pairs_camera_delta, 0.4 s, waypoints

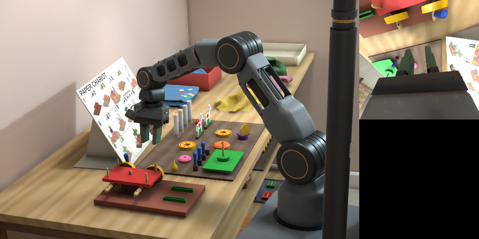R -88 58 1821, -3 97 24, -92 -13 38, 28. Base. Camera 815, -5 -94 -35

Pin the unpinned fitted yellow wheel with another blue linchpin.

position x=+146 y=+5 z=+63 rotation rx=-0.7 ry=+6.6 rz=+0.7
